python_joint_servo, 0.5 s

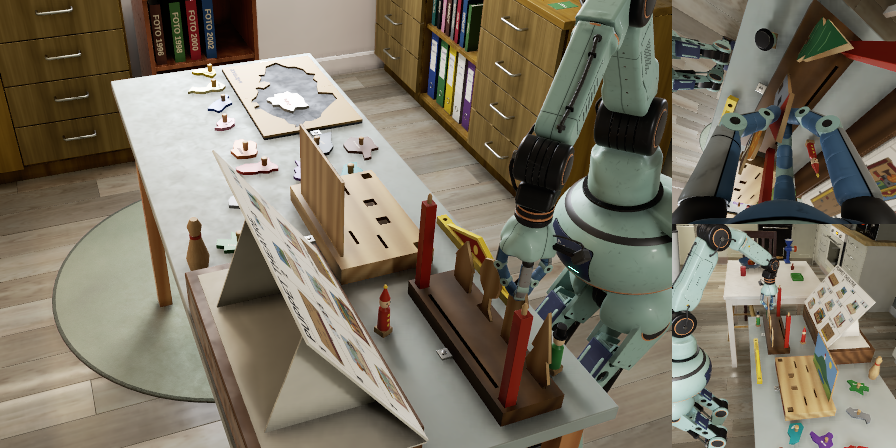R joints -36 20 100 -6 54 38, 390 281 1018, 1 0 -100, 100 1 1, 3, tips 0 -12 147, 6 5 146, -7 5 146. Torso joints 278. Base. Camera 1045 1132 1878, -29 -76 -58, -94 35 1
arm.servo_j([-0.624, 0.345, 1.750, -0.103, 0.936, 0.671])
arm.gripper.move(0.003)
arm.move_thumb(0.000, -0.012, 0.147)
arm.move_index(0.006, 0.005, 0.146)
arm.move_middle(-0.007, 0.005, 0.146)
torso.move(0.278)
base.move(0.000, 0.000, 0.000)

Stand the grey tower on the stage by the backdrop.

arm.servo_j([-0.628, 0.294, 1.726, -0.099, 1.011, 0.666])
arm.gripper.move(0.027)
arm.move_thumb(0.000, 0.014, 0.130)
arm.move_index(-0.022, -0.013, 0.120)
arm.move_middle(0.021, -0.013, 0.120)
